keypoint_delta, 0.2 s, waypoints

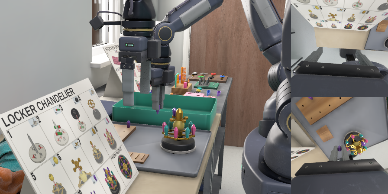R 45 301 1208, -1 100 0, 61 0 79, 12. L -13 180 824, 0 100 0, 27 0 96, 110. Base. Camera 461, 0 22 98, 100 -2 0

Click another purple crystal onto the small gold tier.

R553495512510501510495501491 L500500500500500500500500500 B500500500
